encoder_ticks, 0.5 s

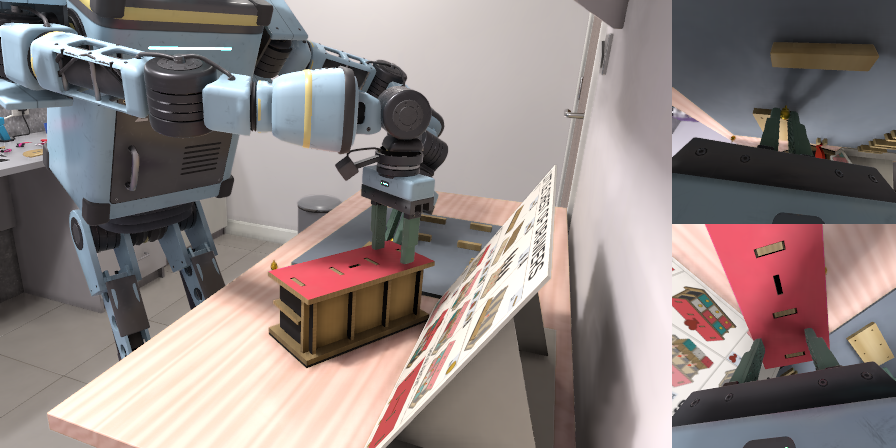R joints 102 -13 -81 38 -105 89 151, 581 71 123, 0 0 -100, -98 17 0, 57. L joints 70 73 -75 107 102 -51 -65, 407 304 31, 5 -54 -84, 100 9 0, 12. Torso joints 445. Base. Camera 1037 -539 426, -65 68 -33, 72 70 3
3203,1901,1122,2485,853,3057,3763,57,2842,2878,1199,3267,3211,1469,1309,12,445,0,0,2048

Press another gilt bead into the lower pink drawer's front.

3202,1900,1122,2484,852,3055,3762,57,2853,2889,1209,3284,3213,1454,1324,0,445,0,0,2048
